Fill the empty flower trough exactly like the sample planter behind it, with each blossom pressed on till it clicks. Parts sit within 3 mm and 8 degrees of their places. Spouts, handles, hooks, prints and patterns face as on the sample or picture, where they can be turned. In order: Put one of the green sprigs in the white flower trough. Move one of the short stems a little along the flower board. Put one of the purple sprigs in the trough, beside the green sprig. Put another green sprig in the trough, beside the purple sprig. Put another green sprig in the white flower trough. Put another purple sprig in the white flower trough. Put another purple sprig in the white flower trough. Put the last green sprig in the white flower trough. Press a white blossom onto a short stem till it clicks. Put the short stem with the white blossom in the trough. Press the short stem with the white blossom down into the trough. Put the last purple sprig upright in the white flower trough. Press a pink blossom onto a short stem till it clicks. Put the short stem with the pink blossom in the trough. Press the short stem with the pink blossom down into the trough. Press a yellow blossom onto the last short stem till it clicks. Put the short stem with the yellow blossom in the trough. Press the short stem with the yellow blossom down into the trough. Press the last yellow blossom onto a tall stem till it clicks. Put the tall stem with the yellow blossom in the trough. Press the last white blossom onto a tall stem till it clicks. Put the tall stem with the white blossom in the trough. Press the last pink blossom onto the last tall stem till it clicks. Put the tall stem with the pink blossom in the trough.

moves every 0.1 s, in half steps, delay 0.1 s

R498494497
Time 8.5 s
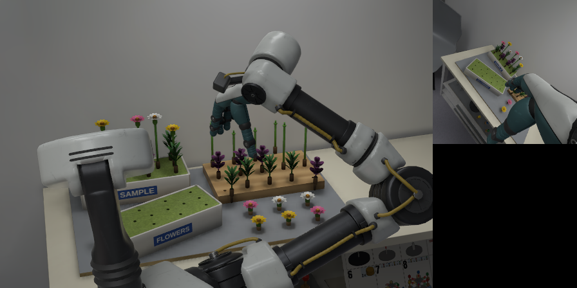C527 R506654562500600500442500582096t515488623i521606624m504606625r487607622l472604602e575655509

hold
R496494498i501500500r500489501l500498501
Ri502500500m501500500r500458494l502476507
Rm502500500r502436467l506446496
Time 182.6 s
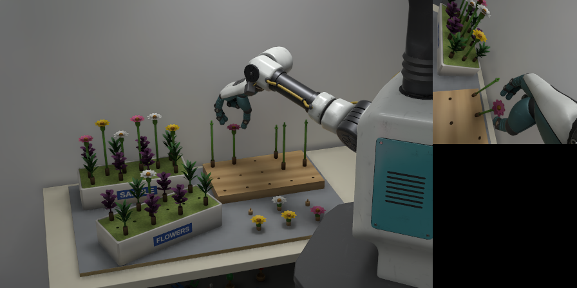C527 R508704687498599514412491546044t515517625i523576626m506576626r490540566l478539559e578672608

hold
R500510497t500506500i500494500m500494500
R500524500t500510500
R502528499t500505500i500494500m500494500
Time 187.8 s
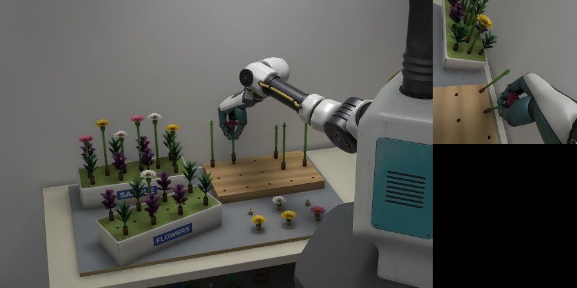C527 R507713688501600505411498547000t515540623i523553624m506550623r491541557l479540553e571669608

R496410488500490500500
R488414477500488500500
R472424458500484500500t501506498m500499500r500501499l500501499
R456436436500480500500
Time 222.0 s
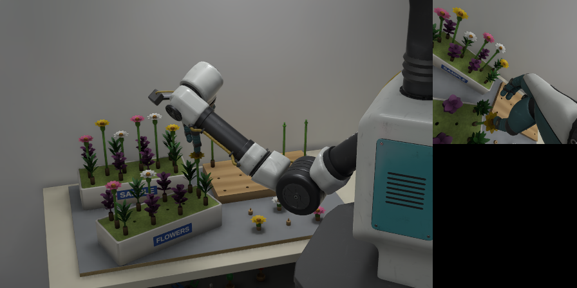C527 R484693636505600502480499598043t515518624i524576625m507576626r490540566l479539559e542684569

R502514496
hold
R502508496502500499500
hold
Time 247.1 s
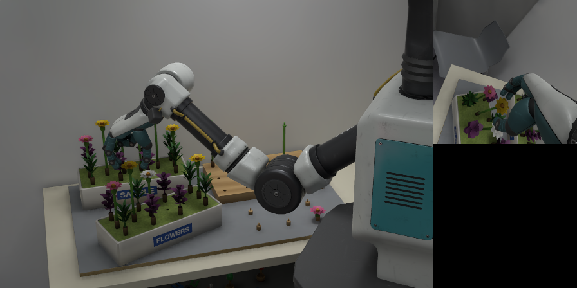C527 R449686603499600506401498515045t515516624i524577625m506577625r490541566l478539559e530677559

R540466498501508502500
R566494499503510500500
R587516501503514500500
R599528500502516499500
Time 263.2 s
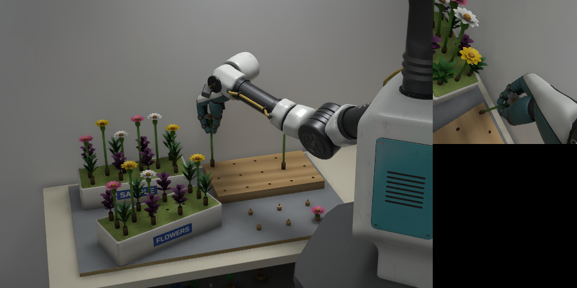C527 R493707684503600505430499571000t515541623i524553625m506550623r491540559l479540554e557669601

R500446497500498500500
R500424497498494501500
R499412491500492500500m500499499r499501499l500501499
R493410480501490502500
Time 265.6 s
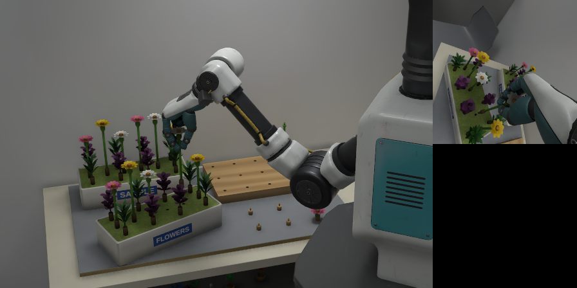C527 R476687622500600505403499524000t515541623i524553625m506549622r490542556l478541551e550686577

R500500497500500500500m500501501
hold
hold
hold
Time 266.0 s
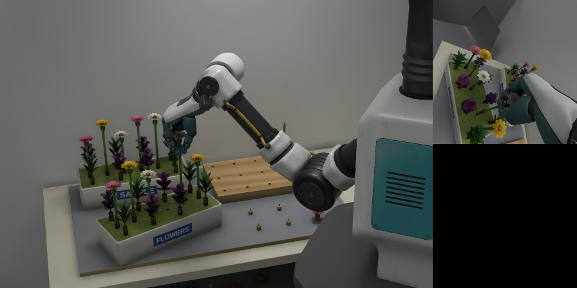C527 R476689622500600505403498523000t515541623i524553625m505549623r490543556l478541551e551687577

R505504496
R508512494
R506518495
R502516496
R500510497
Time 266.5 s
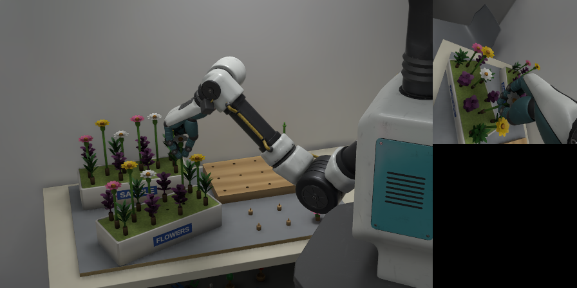C527 R477692622500600505403498523000t515541623i524553625m505549623r490543556l478541551e553688577

hold
hold
hold
R500500497t501503499i499498499
R500504497t500501500i500499500
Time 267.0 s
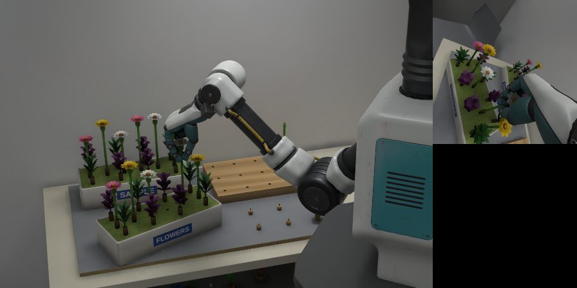C527 R477693622500600505403498523000t515541623i524553625m505549623r490543556l478541551e554689576

Rt500498500i500502500m500502500
R500500497t500496500i500504500m500505500
R500496497t500489500i500512500m500513501r500499502l500499502
R500492497t500477500i500523500m500520502r500496503l500499504
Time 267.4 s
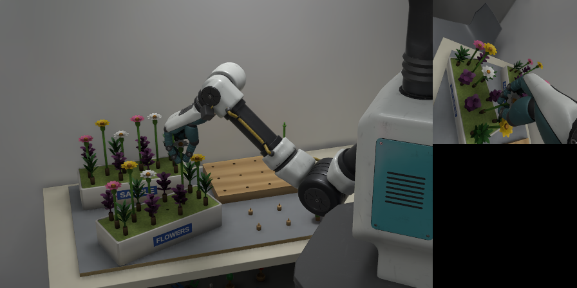C527 R477695622500600505403498523001t515538624i524556625m505552623r490543556l478541551e554689576

R499486496t500481500i500518500m501521502r500498506l500499503
R499482496t500488500i500511500r500499504l501499505
R498482497m501507501r500500503l501499504
R499484498r500501504l501499504
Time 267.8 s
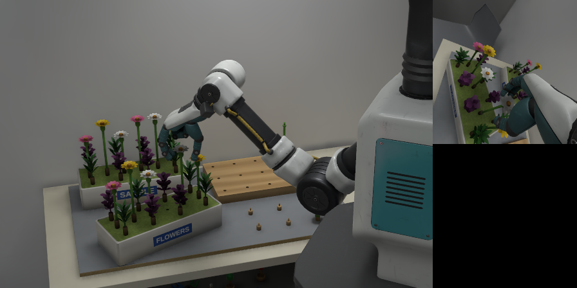C527 R477692621500600505403498523042t515518624i524576625m506574625r490540561l478540556e553689576

Rl500500502
Rm500501500r500500502
Rr500500502l500500501
hold
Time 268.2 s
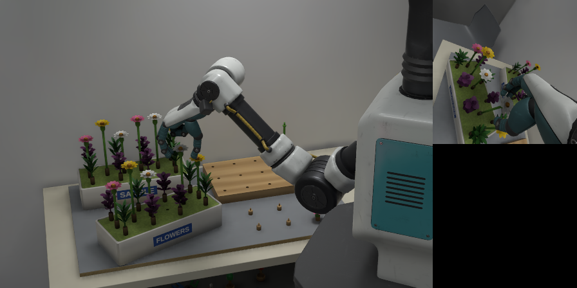C527 R476691622500600505403499523043t515517624i524576625m507576625r490541565l478539559e552688576

Rr500500501
hold
hold
hold
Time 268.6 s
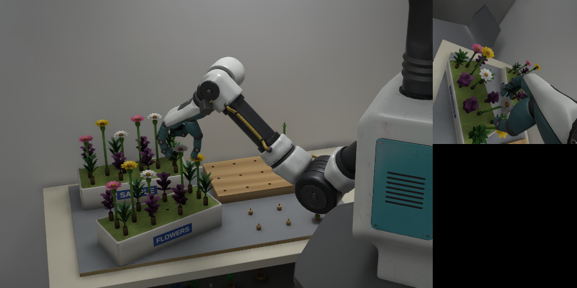C527 R476691622500600505403498523044t515517624i524576625m507576625r490541566l479539560e552688576

hold
R502478496t500499501i500501501m500501500
R502458496
R503440498501506502500
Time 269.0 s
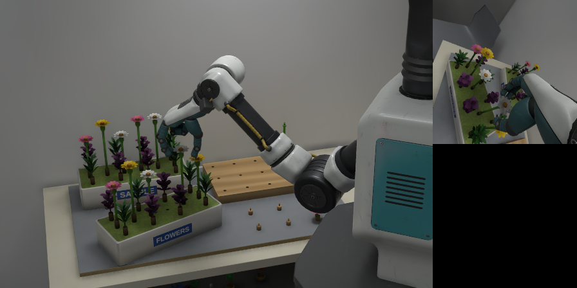C527 R477689621500600505403498523045t514517624i524577625m507577625r490541566l479539560e552688576

R507440500502514499500
R522456503502518499500
R539480506502520499500
R558506512502526499500
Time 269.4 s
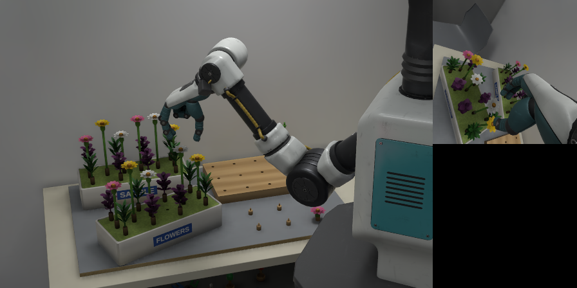C527 R479680622500600506405498532046t514516625i524577626m507577625r490541566l479539560e548684578

R568522515502530499500
R571532515502534499500
R569536516504536499500
R567536513504538499500
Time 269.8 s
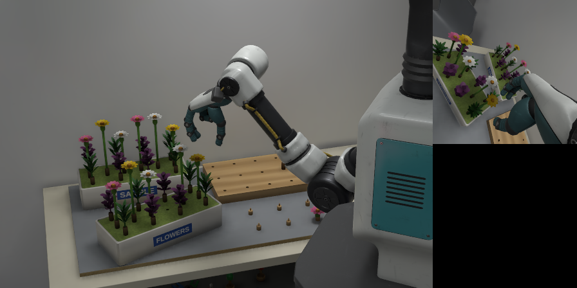C527 R493685626502600507415498552046t514516625i524577626m507577625r490541566l479539560e559690579

R565536512503538498500
R564534510502538499500
R563534508502538499500
R562534507504538499500
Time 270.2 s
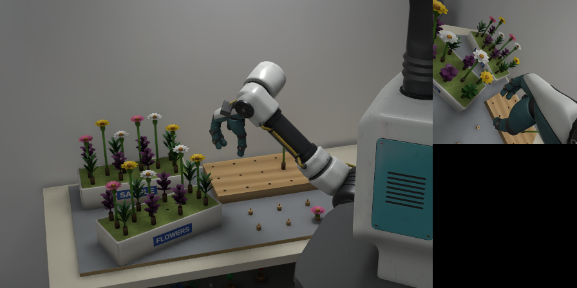C527 R507693629504600508432497573046t514516625i524577626m507577625r490541566l479539560e572696577

R561534502503538498500
R560534501503538498500
R562532500503538498500
R560534498503538498500
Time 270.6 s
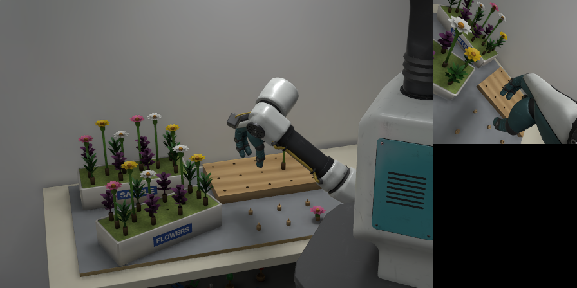C527 R519700630507599508454496589046t514516625i524577626m507577625r490541566l479539560e583699574

R561534495503538500500
R562534494503538500500
R566536492503538498500
R566536489503538498500
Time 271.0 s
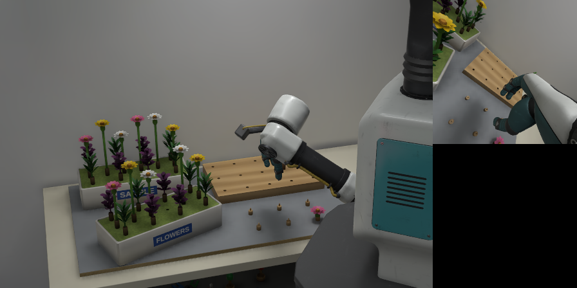C527 R532708629509599508480494598046t514516625i524577626m507577625r490541566l479539560e594701570

R569540486503540498500
R572542487502538499500
R572546487502536499500
R567546486502532499500
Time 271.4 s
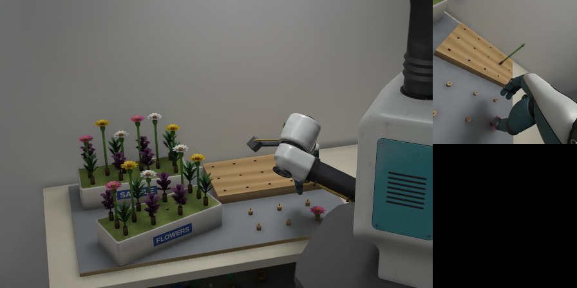C527 R547717627512599506507493600046t514516625i524577626m507577625r490541566l479539560e604701566

R558544487503528498500
R536538491502520499500
R515532497502514499500
R502518499
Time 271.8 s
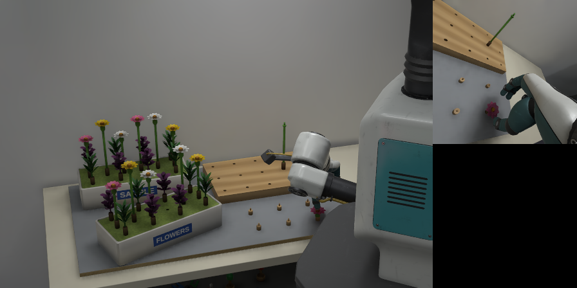C527 R557726625514599505524491597046t514516625i524577626m507577625r490541566l479539560e614700563

hold
hold
R499498498
hold
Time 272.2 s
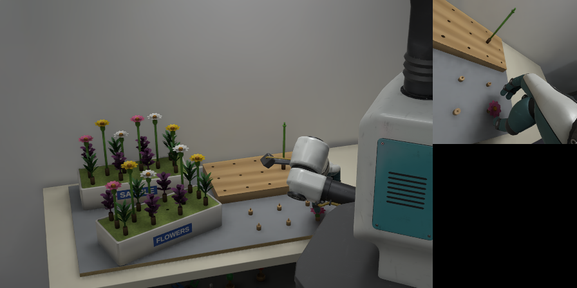C527 R558728625514599505526491596046t514516625i524577626m507577625r490541566l479539560e614700562

hold
hold
hold
hold
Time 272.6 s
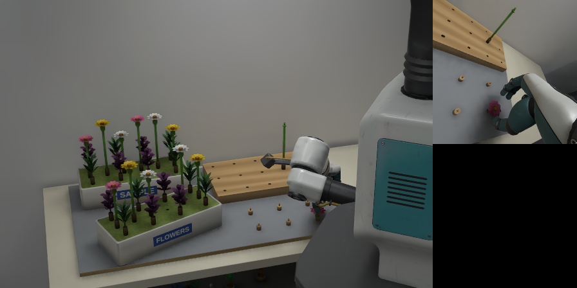C527 R558728625514599505526491596046t514516625i524577626m507577625r490541566l479539560e614700562

hold
hold
hold
hold
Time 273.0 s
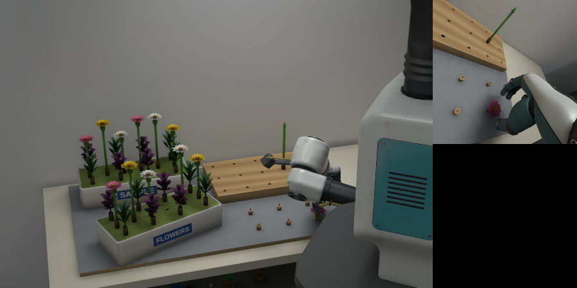C527 R558728625514599505526491596046t514516625i524577626m507577625r490541566l479539560e614700562

R498518497t501505500i500495500m500496500
R495538496t501506500i500494500m500489500
R495544496t500506500i500494500
R496536498t500506500i500493500m500495500
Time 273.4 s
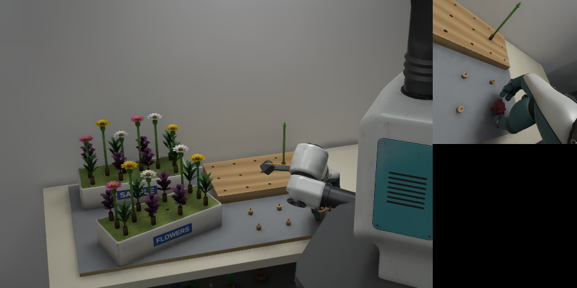C527 R557733625514599505526491596036t515521625i524572626m507570625r490541566l479539560e613701560

R498520497t500505500m499500500
R499506498t500502499i500498499m500498499
Rt500502499i500498499r500500499l500500499
Rt500502500m500499500r500499500
Rt500502500i500498500r500500499
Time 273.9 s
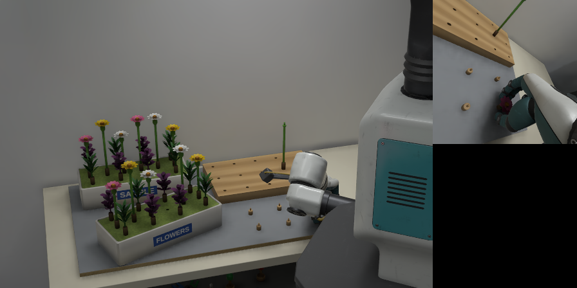C527 R557737625514599505526491596026t515526624i524567625m506566625r490541566l478539560e613702558

hold
hold
R497498500i500501500m500499500r500500501l501500501
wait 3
R497492500
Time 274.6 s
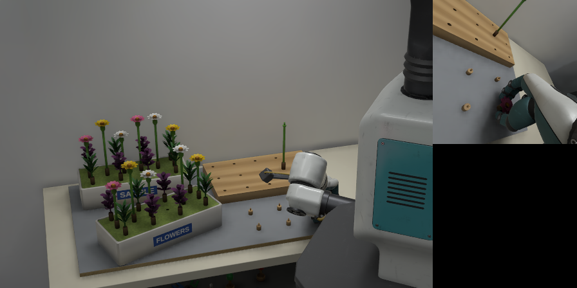C527 R557737625514599505526491596023t515528624i524566625m506566625r490540566l479539560e612702558

R497484500
R499476498
R497468500
R489456513
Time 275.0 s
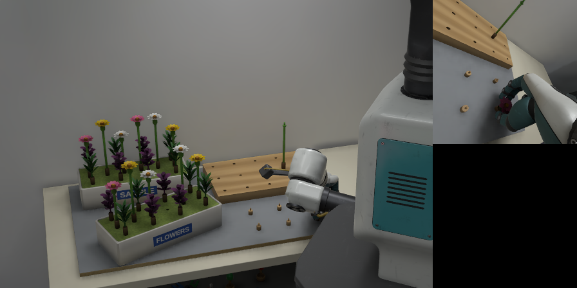C527 R557734625514599505526491596023t515528624i524566625m506566625r490540566l479539560e612701559

R477444529500498500500
R464436549
R453434564500496500500
R448434575500496500500
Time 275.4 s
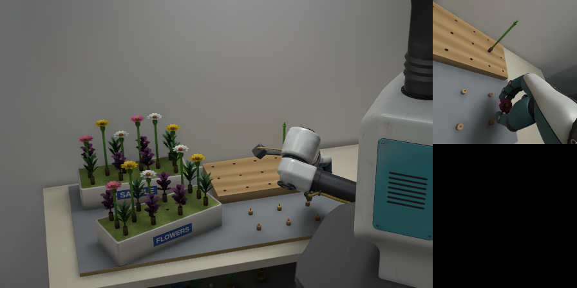C527 R552723632514599506525491596023t515528624i524566625m506566625r490540566l479539560e608700567

R449434579500496500500
R456434582500496500500
R467432586500496500500
R477430591500494500500
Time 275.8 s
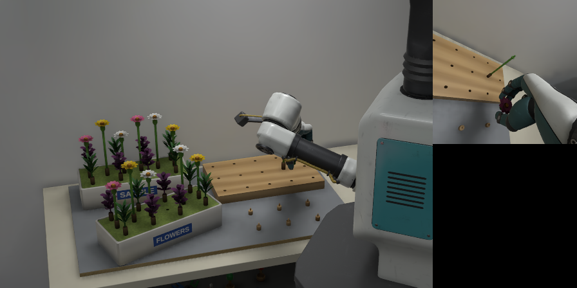C527 R542710649514599505522492597023t515528624i524566625m506566625r490540566l479539560e596695583

R486432589
R492438588503496500500
R497444581503496500500
R501456569
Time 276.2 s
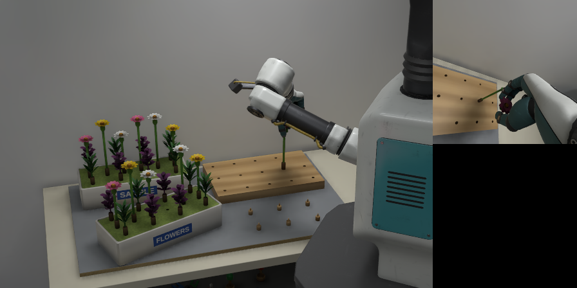C527 R539698668514599506519492598023t515528624i524566625m506566625r490540566l479539560e589685597

R501470552
R500494530
R499512513500498500500
R500514503
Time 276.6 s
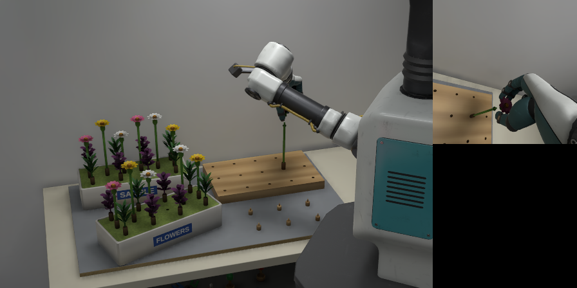C527 R539694678514599506518492598023t515528624i524566625m506566625r490540566l479539560e586679603

hold
hold
hold
hold
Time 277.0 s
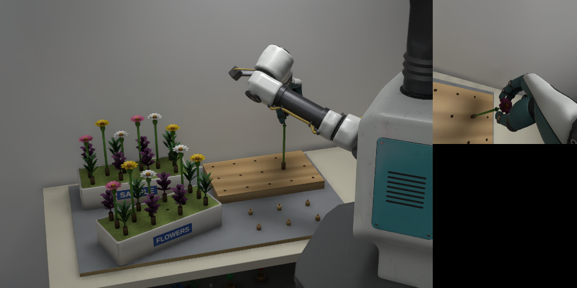C527 R539696679514599506518492598023t515528624i524566625m506566625r490540566l479539560e586679603

hold
R502496496
hold
hold
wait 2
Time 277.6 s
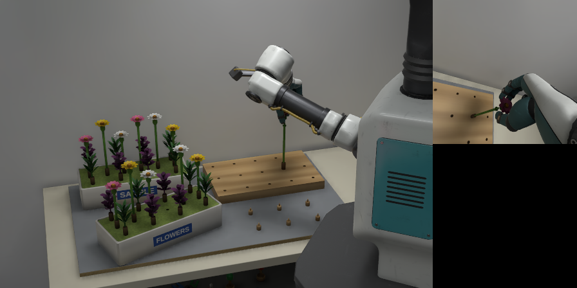C527 R540696679514599506518492598023t515528624i524566625m506566625r490540566l479539560e586679603

hold
R499502498
R499508498
R499512498
R502510499
R503506498
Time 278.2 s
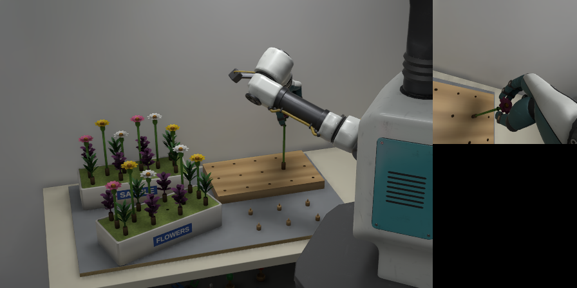C527 R539697679514599506518492598023t515528624i524566625m506566625r490540566l479539560e586680602

hold
hold
hold
R500498497t500490500i500510500m500510500
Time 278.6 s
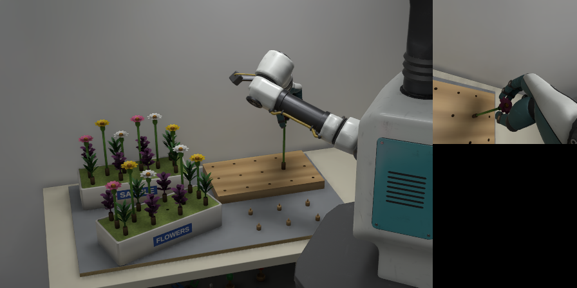C527 R540699679514599506518492598023t515528624i524566625m506566625r490540566l479539560e587680602

R500502497
R500498497
R500490497m500503500
R503476498
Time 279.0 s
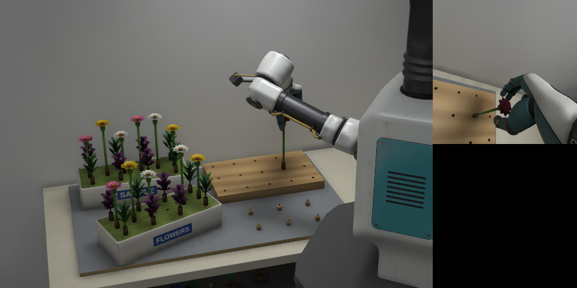C527 R540699679514599506518492598042t515519624i524576625m506575625r490540566l479539560e587680602

R505468496t500499500
R507464500500500503500
R505466506498500507500
R507474520494500509500
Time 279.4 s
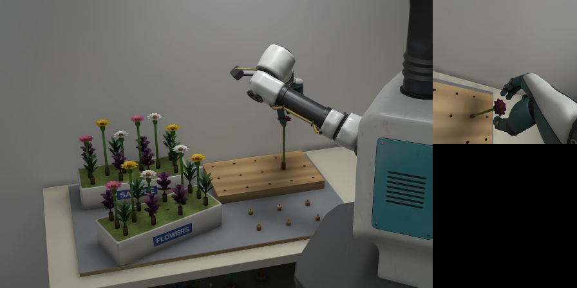C527 R540694679513599506518492598043t515518624i524576625m506576625r490540566l479539560e588678603

R510488530494500512500
R509500533492500513500
R507508527494500512500
R505512514496500508500
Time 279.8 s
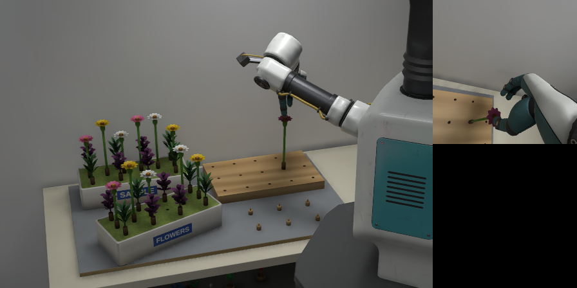C527 R542692684506600501518498598044t515517624i524576625m506576625r490540566l479539560e591673608

R503516500
R500518497501500502500
R500524497
R500526497
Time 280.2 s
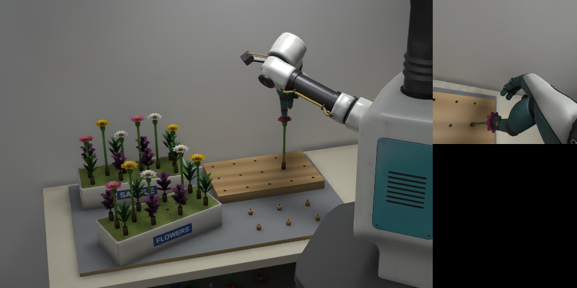C527 R542694686501600500518500598044t515517624i524576625m506576625r490540566l479539560e592672609

R502530499
Rt500500501
hold
hold
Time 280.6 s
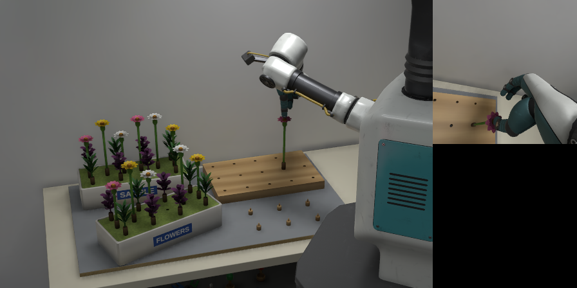C527 R542694686500600499518501598044t515517624i524576625m506576625r490540566l479539560e592672609

R499528496
R499518496
R499506496t500502501
R500496497
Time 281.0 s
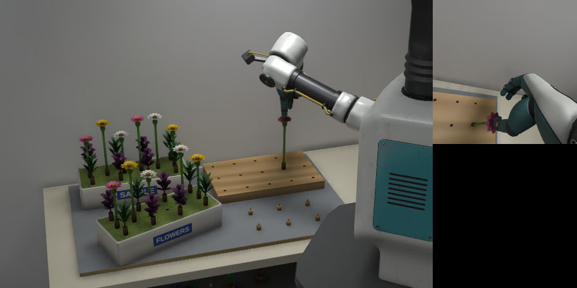C527 R542694686500600498518501598044t515517624i524576625m506576625r490540566l479539560e592672609

R500486493
R495482476507500492500t500501501
R490482460511500487500t500499500
R489490454511500485500
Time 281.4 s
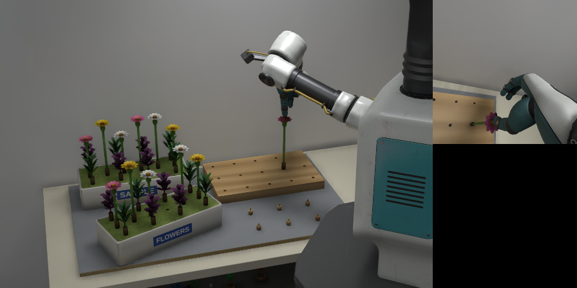C527 R542693686503600500518500598043t515518625i524576625m506576625r490540566l479539560e592672609

R490498463508500484500
R495510479505500489500
R499516491502500493500
R500512497
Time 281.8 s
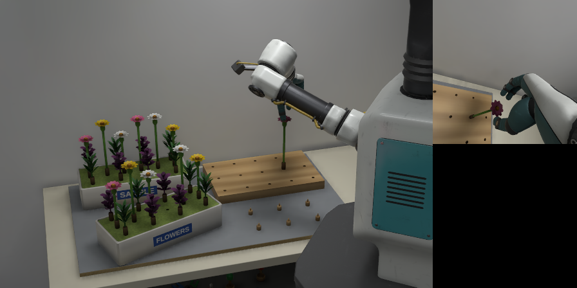C527 R540693679512599506518492598044t515517625i524576625m506576625r490540566l479539560e588678604

hold
R500496497
hold
hold
R503512500t500506499i500490500m500495500
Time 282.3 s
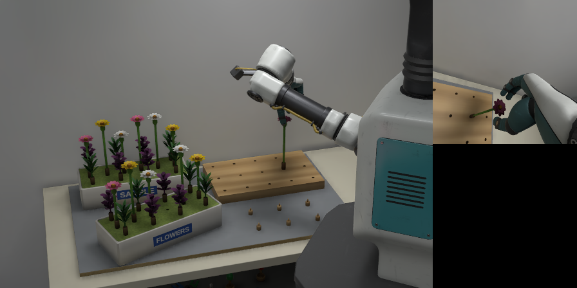C527 R540695679514599506517492598044t515517625i524576625m506576625r490540566l479539560e587679603

R504528499
R504530499i500496500m500495500
R502520499t500504500i500497500m500495500
R500508497m500495500
